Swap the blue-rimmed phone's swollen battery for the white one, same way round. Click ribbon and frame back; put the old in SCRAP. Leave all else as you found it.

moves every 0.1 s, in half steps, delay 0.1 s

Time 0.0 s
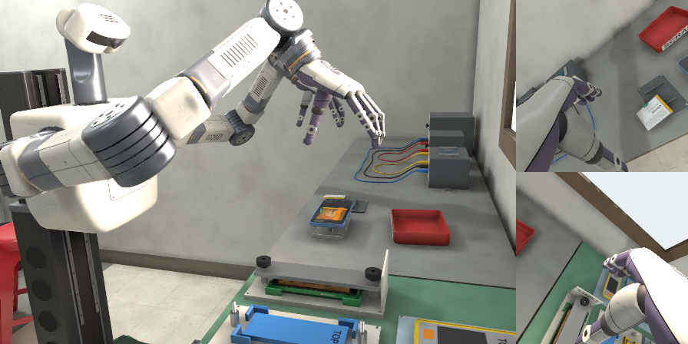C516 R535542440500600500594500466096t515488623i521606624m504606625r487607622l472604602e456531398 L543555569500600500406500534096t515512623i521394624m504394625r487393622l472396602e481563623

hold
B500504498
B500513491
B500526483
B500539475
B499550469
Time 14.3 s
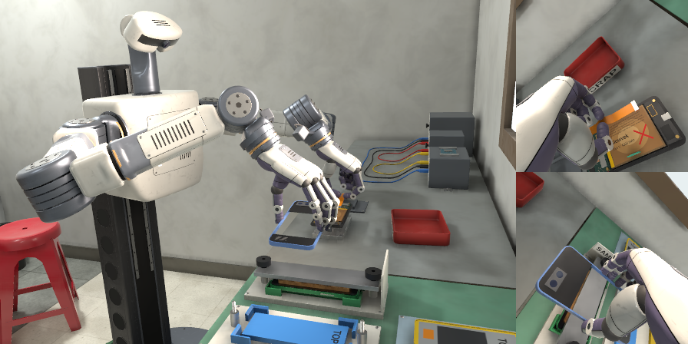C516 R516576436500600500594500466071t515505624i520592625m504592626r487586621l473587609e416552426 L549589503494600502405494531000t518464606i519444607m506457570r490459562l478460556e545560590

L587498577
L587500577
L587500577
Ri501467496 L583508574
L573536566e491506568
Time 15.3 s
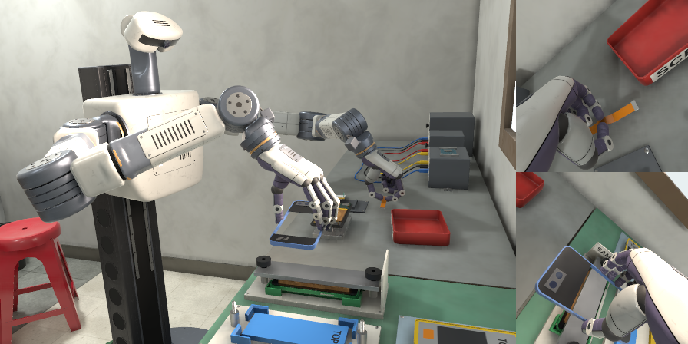C516 R517576436500600500594500466071t514505624i522591625m504592626r488586621l473587609e416552426 L579606531494600502405494531000t518464606i519444607m506457570r490459562l478460556e543566619

hold
L500506500
hold
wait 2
Lt500498499i500502499
Rt504553485r500494500 Lt500501500i500501500
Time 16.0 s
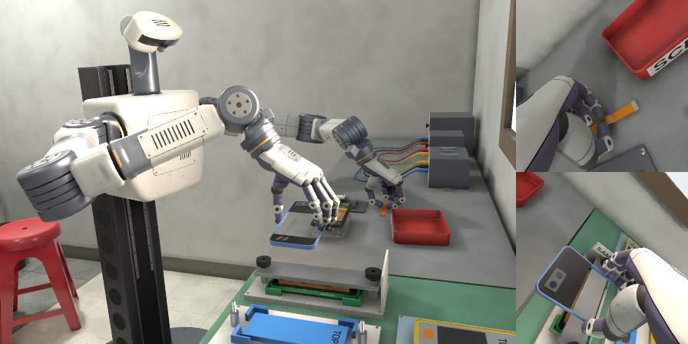C516 R517576436500600500594500466071t514505624i522591625m504592626r488586621l473587609e416552426 L579608530494600502405494531000t518464606i519444607m506457570r490459562l478460556e543567619

Lt500502500i500498500
Lt500505501i499495500
Lt500508501i499491500m500500501r500500501l500500501
Lt500508501m500500502r500500502l500500502
Lt500503500i500497500m500500502r500501503
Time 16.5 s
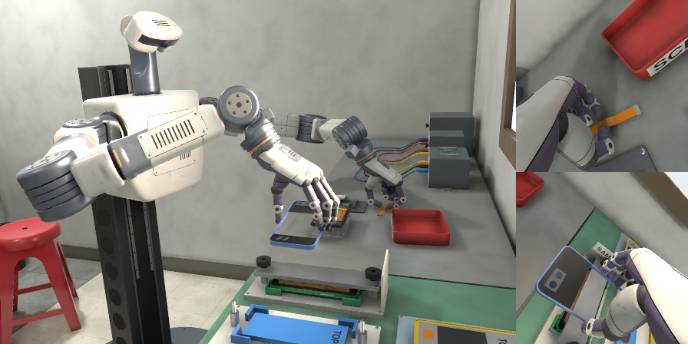C516 R517576436500600500594500466071t515505624i522591625m505592626r488586622l473587609e416552426 L579608530494600502405494531008t518470607i518437608m506457571r490459562l478460557e543567619

Li500499500m500500503r500501503
Ll500500501
hold
Ll501501501
Rt505553485i498467496
hold
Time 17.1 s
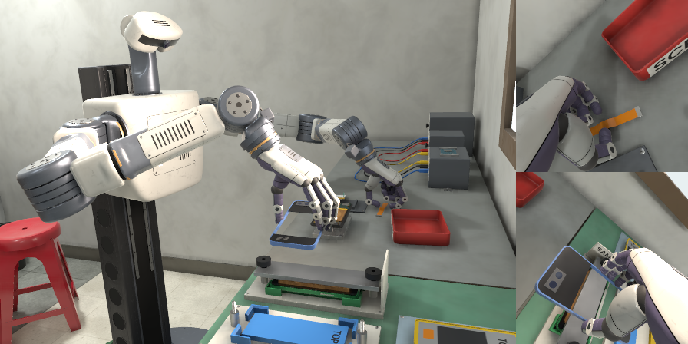C516 R517576436500600500594500466071t515505624i522591625m504592626r488586622l473587609e416552426 L579608530494600502405494531011t518472607i518435608m506457574r490460566l479461559e543567619

hold
L498498501
L496492500
L497476499
L496458498
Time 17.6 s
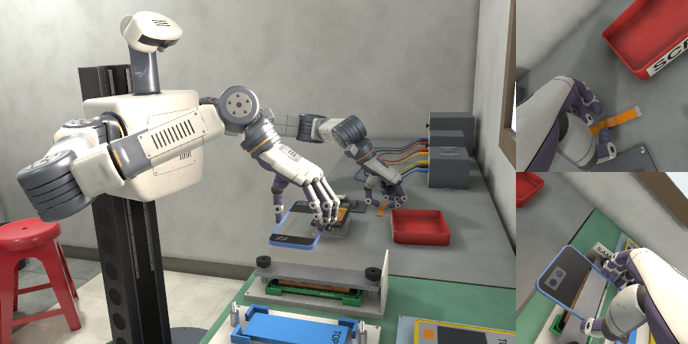C516 R517576436500600500594500466071t516505625i521591625m504591626r488586622l473587609e416552426 L579606531494600502405494531011t518472607i518435608m506457574r490460566l479461559e543566619

L486432492499498498500
L468416482500496496500e509466481
L442424464498496492500e511470463
L420448450498496492500e511480447
L405476440498496492500
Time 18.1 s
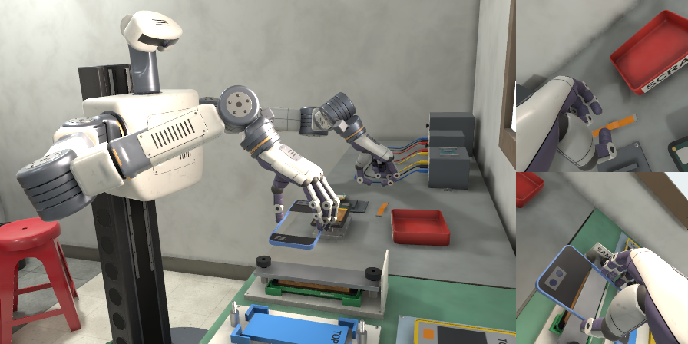C516 R516576436500600500594500466071t516505625i521591625m504591626r488586622l473587609e416552426 L568590524499600500404499529011t518471607i518435608m506457574r490460566l479461559e545560613

L403492437498494492500
L401498438498494492500
L401500438498496492500e500488412
Rt502553485r500495500 L402506439498496492500e498462413
L408512442499496494500e494448415
